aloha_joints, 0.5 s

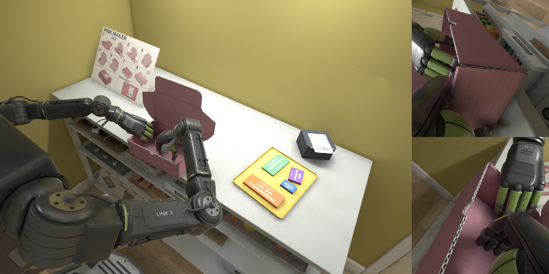R joints 55 25 -58 84 79 -69 -47, 499 -27 847, 9 1 -100, -1 100 1, 50, tips 15 15 125, 21 80 125, 4 80 125, -13 80 121, -27 83 110. L joints 41 45 -54 104 64 -44 -54, 517 116 843, 55 -3 -83, -4 100 -6, 4, tips 17 -39 123, 22 -57 124, 4 -58 124, -12 -59 121, -27 -60 109. Torso joints 409. Base. Camera 6 -512 1565, 63 40 -67, 58 -81 7
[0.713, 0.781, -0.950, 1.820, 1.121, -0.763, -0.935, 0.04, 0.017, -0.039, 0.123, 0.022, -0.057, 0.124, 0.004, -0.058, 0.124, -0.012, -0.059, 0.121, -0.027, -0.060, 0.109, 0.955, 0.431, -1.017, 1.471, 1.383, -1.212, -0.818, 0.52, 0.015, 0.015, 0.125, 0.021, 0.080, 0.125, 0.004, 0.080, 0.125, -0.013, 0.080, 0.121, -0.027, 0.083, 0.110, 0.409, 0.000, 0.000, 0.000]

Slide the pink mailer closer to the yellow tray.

[0.708, 0.783, -0.948, 1.826, 1.114, -0.757, -0.929, 0.00, 0.019, -0.061, 0.112, 0.021, -0.045, 0.120, 0.004, -0.053, 0.122, -0.012, -0.056, 0.121, -0.027, -0.059, 0.109, 0.956, 0.436, -1.014, 1.480, 1.386, -1.216, -0.813, 0.54, 0.015, 0.014, 0.125, 0.021, 0.079, 0.125, 0.004, 0.079, 0.125, -0.013, 0.081, 0.121, -0.027, 0.083, 0.110, 0.409, 0.000, 0.000, 0.000]
